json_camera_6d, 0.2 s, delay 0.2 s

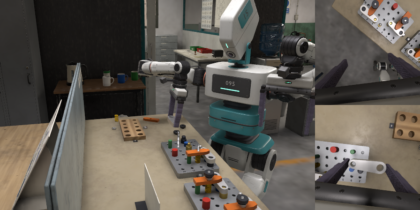R 77 73 1382, -14 95 28, -19 -30 93, 112. L 413 70 936, 0 95 30, -87 -15 48, 128. Base. Camera 1476, 0 -95 -30
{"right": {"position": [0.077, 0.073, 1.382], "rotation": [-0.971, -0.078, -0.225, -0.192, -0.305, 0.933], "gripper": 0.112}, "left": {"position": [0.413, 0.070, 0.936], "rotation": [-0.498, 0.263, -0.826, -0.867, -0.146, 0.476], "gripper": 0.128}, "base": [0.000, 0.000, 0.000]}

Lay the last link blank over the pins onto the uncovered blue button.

{"right": {"position": [0.142, 0.105, 1.349], "rotation": [-0.965, -0.068, -0.252, -0.222, -0.293, 0.930], "gripper": 0.102}, "left": {"position": [0.413, 0.070, 0.936], "rotation": [-0.498, 0.263, -0.827, -0.867, -0.147, 0.476], "gripper": 0.128}, "base": [0.000, 0.000, 0.000]}
